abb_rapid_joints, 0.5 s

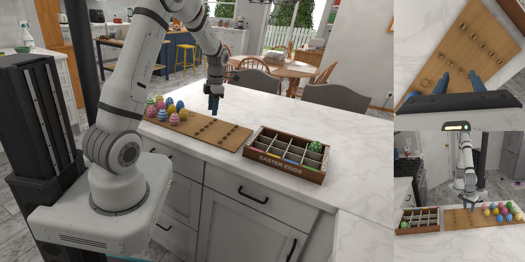R joints -65 23 105 0 52 43, 274 459 92, 0 0 -100, 37 -93 1, 50. Torso joints 508. Base. Camera 322 -434 475, -11 87 -48, 99 15 6
MoveAbsJ [-65.1,23.0,104.8,-0.4,52.4,43.4], vmax, fine, tool0;
g_MoveTo 49.8;
Set_torso [508.3];
Set_base [0.0,0.0,0.0];

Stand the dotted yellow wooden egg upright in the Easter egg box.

MoveAbsJ [-78.2,22.6,105.2,0.1,52.3,56.2], vmax, fine, tool0;
Set_base [0.1,0.0,0.0];
